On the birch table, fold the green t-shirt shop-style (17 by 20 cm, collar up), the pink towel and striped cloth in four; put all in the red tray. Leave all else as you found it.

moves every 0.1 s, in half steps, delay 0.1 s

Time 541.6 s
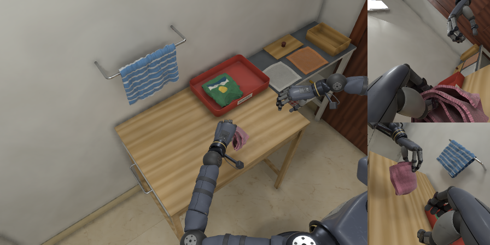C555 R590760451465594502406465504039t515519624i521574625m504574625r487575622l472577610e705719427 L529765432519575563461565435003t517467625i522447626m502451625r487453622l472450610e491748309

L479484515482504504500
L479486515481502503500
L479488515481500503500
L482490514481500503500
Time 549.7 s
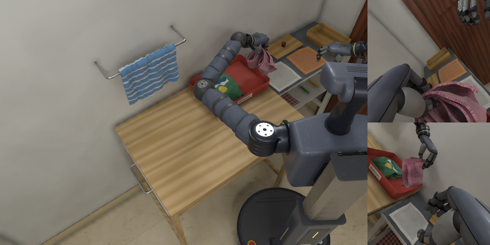C555 R647760521471594518420465549039t515519624i521574625m504574625r487575622l472577610e735719443 L578760545528594520423534446002t518467625i522447626m502452625r487453622l472451610e502733458

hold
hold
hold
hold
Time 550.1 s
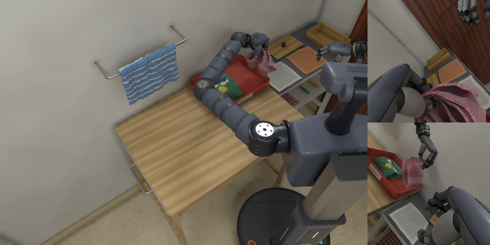C555 R647760521471594518420465549039t515519624i521574625m504574625r487575622l472577610e735719443 L578760545528594520423534446002t518467625i522447626m502452625r487453622l472451610e502733458

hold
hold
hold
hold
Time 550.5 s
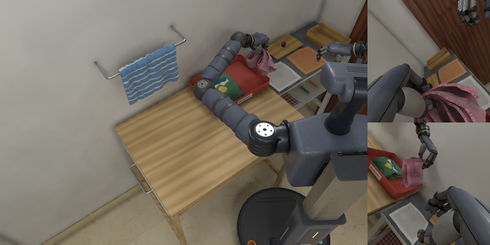C555 R647760521471594518420465549039t515519624i521574625m504574625r487575622l472577610e735719443 L578760545528594520423534446002t518467625i522447626m502452625r487453622l472451610e502733458

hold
Re499508502
Re501526502
Re501534502
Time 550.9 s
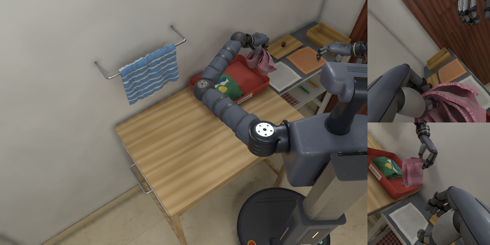C555 R647760521471594518420466549039t515519624i521574625m504574625r487575622l472577610e735721444 L578760545528594520423534446002t518467625i522447626m502452625r487453622l472451610e502733458

Re501538502
Re501540502
Re499538502 Le500496500
Re498538501
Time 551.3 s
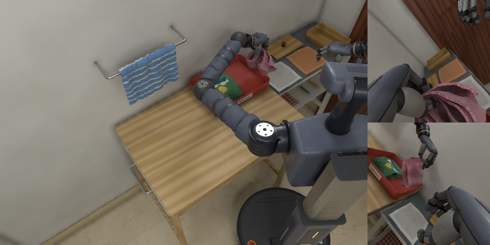C555 R647760521471594518420465549039t515519624i521574625m504574625r487575622l472577610e735729444 L578760545528594520423534446002t518467625i522447626m502452625r487453622l472451610e502733458

Re495538505
Re495540503
Re493546502
Re491546504
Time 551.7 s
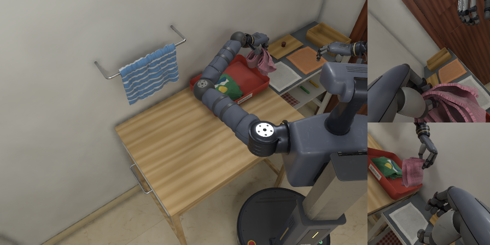C555 R647760521471594518420465549039t515519624i521574625m504574625r487575622l472577610e734738445 L578760545528594520423534446002t518467625i522447626m502452625r487453622l472451610e502733458

Re488544505
R498500499e488538505 L498500499
R492500500e490524506 L494500498497500503500
R488498499500502500500 L492500500497500505500
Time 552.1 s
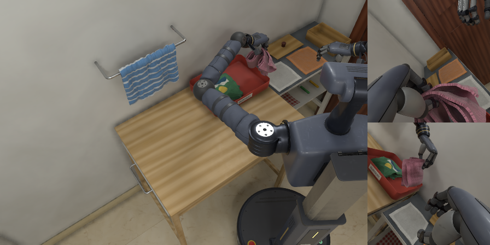C555 R647760521471594518420465549039t515519624i521574625m504574625r487575622l472577610e732746446 L578760545528594519423534446002t518467625i522447626m502452625r487453622l472451610e502733458

R485498500 L490502499496500507500
R484500500499502498500 L488504499494500509500
R480500499499504498500 L485504500493500511500
R474498497501502498500e483516516 L484504500491500512500
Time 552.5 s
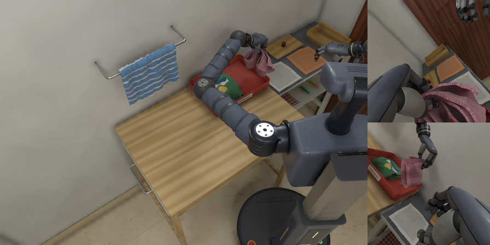C555 R644760521472594518421467551039t515519624i521574625m504574625r487575622l472577610e730746448 L575760545522596516421528445002t518467625i522447626m502452625r487453622l472451610e503731459

R466498497501500498500e454568527 L482504499491500512500
R467498500501502498500e417622532 L479504501490500514500
R474502504498508499500e390638527 L475508502490502516500
R474504504498510499500e389610522 L473508501489502518500
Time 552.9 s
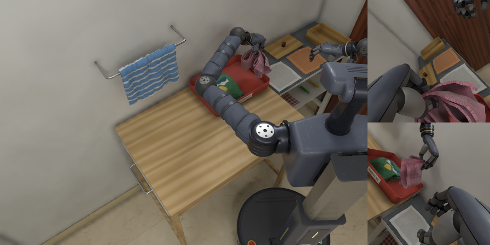C555 R637759521473594519421467552039t515519624i521574625m504574625r487575622l472577610e715766454 L571762544513599509419516443002t518467625i522447626m502452625r487453622l472451610e505728461

R469502500499508498500e397574521 L473506499487500517500
R466500497499506498500e406550519 L473508499487500517500
R463498499499506498500e413538516 L473506499487500517500
R463500501499506498500e420528514 L473508499487500519500
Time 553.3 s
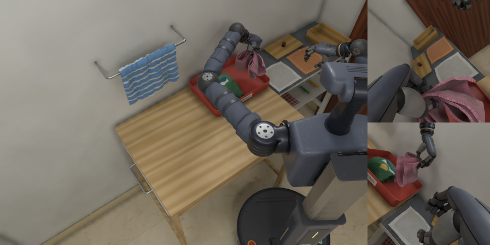C555 R631760521475595519424469557039t515519624i521574625m504574625r487575622l472577610e695779458 L564764544501600501418501443002t518467625i522447626m502452625r487453622l472451610e508725463

R463500501499504498500e429520512 L473508501487500519500
R465500499499504498500e436514508 L475508502489500518500
R469500498499504498500e443510506 L477508500490500516500
R471498499499504498500e450508503 L480506499490500514500
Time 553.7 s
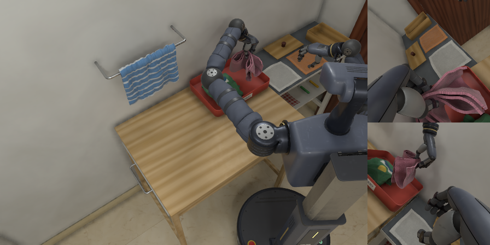C555 R623760521477596518426471560039t515519624i521574625m504574625r487575622l472577610e681783459 L558766544488599492419485444002t518467625i522447626m502452625r487453622l472451610e512722465

R475498500501504498500e458506503 L482504499491500512500
R479498501501504498500e465504501 L484504500493500513500
R482500499e471504501 L488504499493500511500
R484500500500502500500e475502500 L490504499494500509500
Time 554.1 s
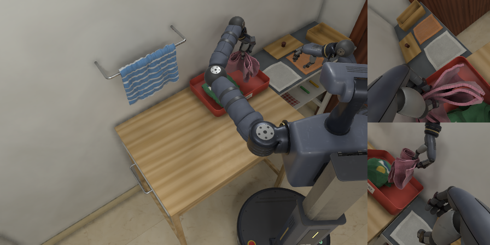C555 R618760521479596519427472563039t515519624i521574625m504574625r487575622l472577610e673784460 L554767544479597486420475445002t518467625i522447626m502452625r487453622l472451610e515721467

R486500498498504499500e479502501 L490504499494502507500
R488500499e481500501 L489502501496500507500
R492500500
L498500499499500502500
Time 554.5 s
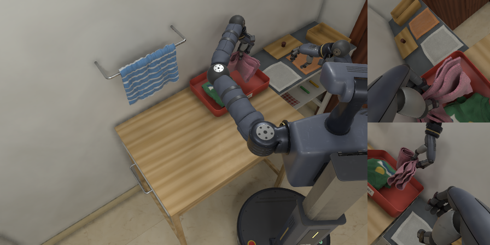C555 R615760521479596518428473564039t515519624i521574625m504574625r487575622l472577610e669784460 L552768544474595483422469446002t518467625i522447626m502452625r487453622l472451610e517721468

hold
L502498499
hold
hold
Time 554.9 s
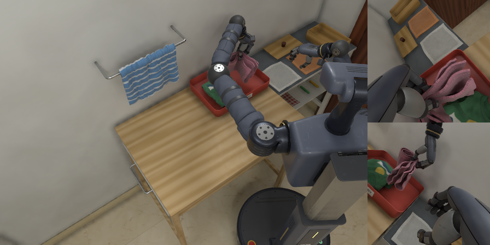C555 R615760521479596518428472564039t515519624i521574625m504574625r487575622l472577610e669784460 L552767544474595483421469446002t518467625i522447626m502452625r487453622l472451610e517720468

hold
hold
hold
hold
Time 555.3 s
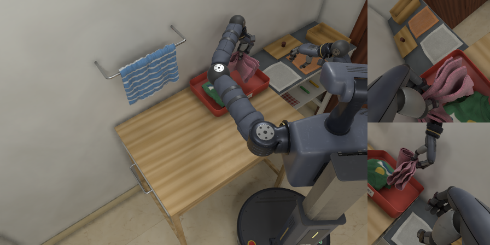C555 R615760521479596518428472564039t515519624i521574625m504574625r487575622l472577610e669784460 L552767544474595483421469446002t518467625i522447626m502452625r487453622l472451610e517720468

hold
hold
hold
hold
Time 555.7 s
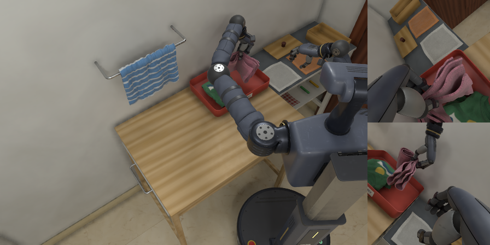C555 R615760521479596518428472564039t515519624i521574625m504574625r487575622l472577610e669784460 L552767544474595483421469446002t518467625i522447626m502452625r487453622l472451610e517720468

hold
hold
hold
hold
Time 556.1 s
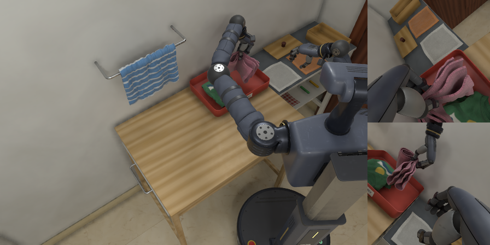C555 R615760521479596518428472564039t515519624i521574625m504574625r487575622l472577610e669784460 L552767544474595483421469446002t518467625i522447626m502452625r487453622l472451610e517720468

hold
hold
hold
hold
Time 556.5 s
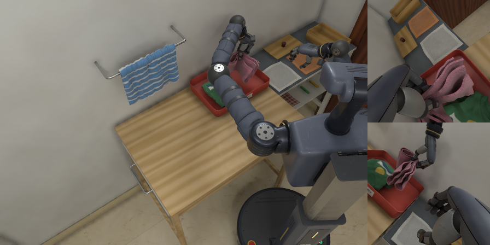C555 R615760521479596518428472564039t515519624i521574625m504574625r487575622l472577610e669784460 L552767544474595483421469446002t518467625i522447626m502452625r487453622l472451610e517720468

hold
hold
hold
L495502497
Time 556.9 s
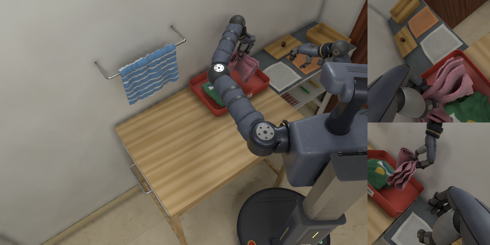C555 R615760521479596518428472564039t515519624i521574625m504574625r487575622l472577610e669784460 L552767544474595483421469446002t518467625i522447626m502452625r487453622l472451610e517720468

L489504493
L486506490
L486506490
L486508490498500501500
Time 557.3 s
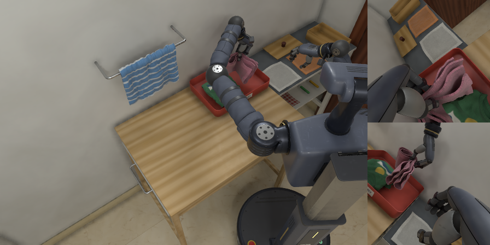C555 R615760521479596518428472564039t515519624i521574625m504574625r487575622l472577610e669784460 L550768542474595483421469446002t518467625i522447626m502452625r487453622l472451610e514721466

L487510488
L485510488
L485512488
L486512490499500502500
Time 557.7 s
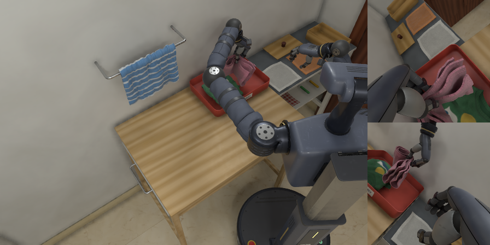C555 R615760521479596518428472564039t515519624i521574625m504574625r487575622l472577610e669784460 L546770540474595482422468447002t518467625i522448626m502452625r487453622l472451610e511722465

L486514490
L490518491498500501500
L491520494497500503500
L495522497
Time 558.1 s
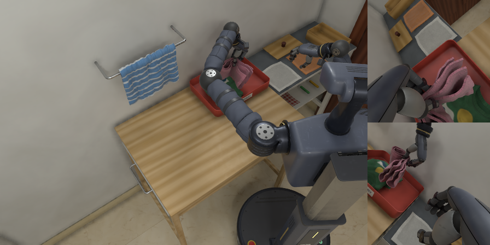C555 R615760521479596518428472564039t515519624i521574625m504574625r487575622l472577610e669784460 L544774538473594481422467447002t518467625i522448626m502452625r487453622l472451610e509724463

L498526499497500503500
L502530501
L505534503499500504500
L507536504499500504500
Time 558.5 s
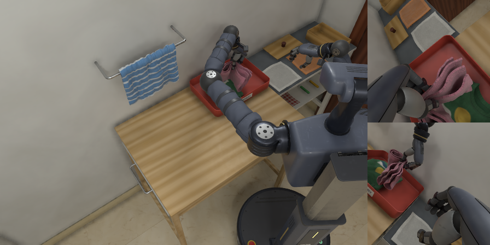C555 R615760521479596518428472564039t515519624i521574625m504574625r487575622l472577610e669784460 L544781538470593480423464447002t518467625i522448626m502452625r487453622l472451610e510727464

L509534504497500503500
L511530507
L516526510499500502500
L519524513499500504500
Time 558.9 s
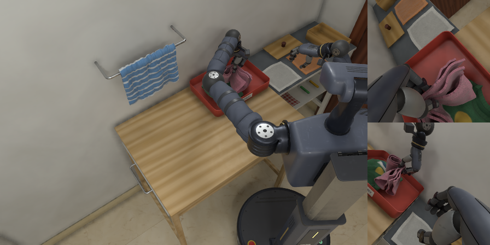C555 R615760521479596518428472564039t515519624i521574625m504574625r487575622l472577610e669784460 L545787540469593479423463448002t518467625i522448626m502452625r487453622l472451610e513730466

L525520515
L525520517
L525516517
L523514514e529502514
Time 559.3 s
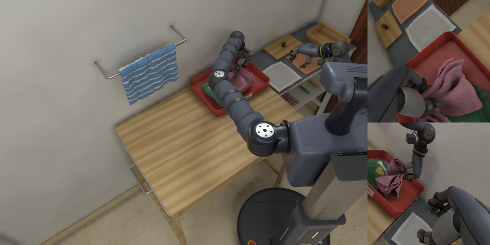C555 R615760521479596518428472564039t515519624i521574625m504574625r487575622l472577610e669784460 L550792543468592478424461448002t518467625i522448626m502452625r487453622l472451610e520732470

L521512514e530502512
L519510513e528504511
L518510511
L516512510
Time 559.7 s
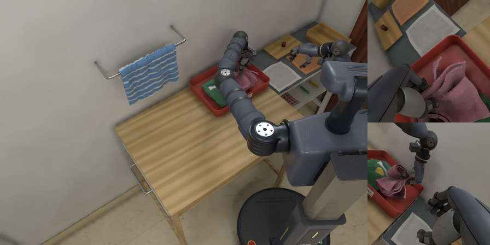C555 R615760521479596518428472564039t515519624i521574625m504574625r487575622l472577610e669784460 L555794546468592479424461448002t518467625i522447626m502452625r487453622l472451610e526733472

L515506512
L514508510
L513506507
L513504507
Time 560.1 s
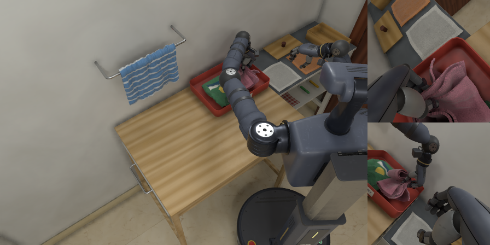C555 R615760521479596518428472564039t515519624i521574625m504574625r487575622l472577610e669784460 L558796548468592479424461448002t518467625i522447626m502452625r487453622l472451610e532734474

L513502507
L511502507
L509504506
L507502504
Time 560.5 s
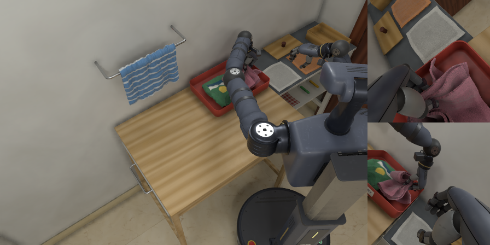C555 R615760521479596518428472564039t515519624i521574625m504574625r487575622l472577610e669784460 L560797550468592479424461448002t518467625i522447626m502452625r487453622l472451610e536735475

hold
hold
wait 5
L502500501
L503500503501500498500
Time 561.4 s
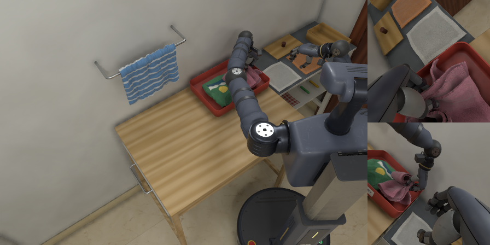C555 R615760521479596518428472564039t515519624i521574625m504574625r487575622l472577610e669784460 L561797550468592479424461448002t518467625i522447626m502452625r487453622l472451610e537735475

L507500504
L509500504501500496500
L511502505503500497500
L511502507503500497500
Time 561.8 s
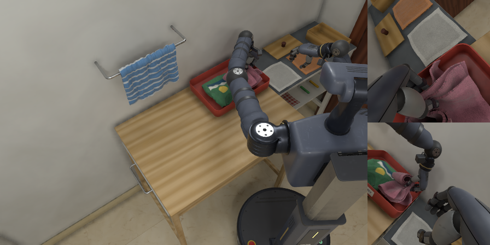C555 R615760521479596518428472564039t515519624i521574625m504574625r487575622l472577610e669784460 L562797551470593479423464448002t518467625i522447626m502452625r487453622l472451610e538736475

L511502507503500497500
L511502507503498495500
L511502507m503512494
L509500506503500497500
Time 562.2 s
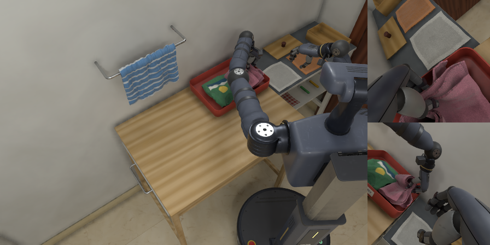C555 R615760521479596518428472564039t515519624i521574625m504574625r487575622l472577610e669784460 L565798553473595482422467446002t518467625i522447626m503452625r487453622l472451610e540736475

L507500504
L505500503501500498500t503453475
L504500501501500496500t501463483i497521490m500506495r500496500l500496500
L500500500503500497500t498479493i499507496m500499498r500494500l500495500
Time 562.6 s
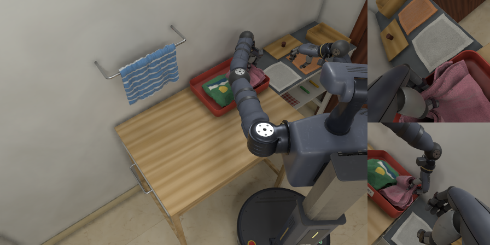C555 R615760521479596518428472564039t515519624i521574625m504574625r487575622l472577610e669784460 L567798554475595483421470446003t519467625i522447626m504451625r487453622l472451610e540737475

L496498499503500497500t497501499i499491499m500486500r500482501l500483500
L497496497503500497500t496496499i498498499m501494500r500493500l500494500
L495496497503500495500t496505499i499492498m501488500r501489499l500490500
L495498497t496502499i499497498m500494499r501498499l501497499
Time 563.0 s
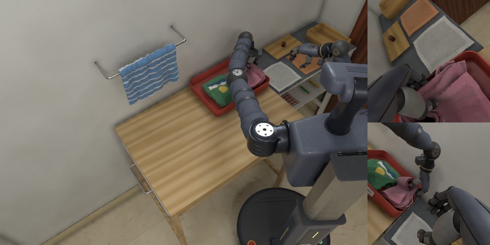C555 R615760521479596518428472564039t515519624i521574625m504574625r487575622l472577610e669784460 L566798553477596485421472446010t516466625i521440626m504441625r487440622l472440610e535737474

L495498497503500497500t497511499i499487498m500486499r500490499l501491500
L497496495503500497500t498507499i500494499m500497500r500496500l500495500
L495496497503500495500t500513500i501491501m500493501r500490500l500489500
L495496497t501506500i501497501
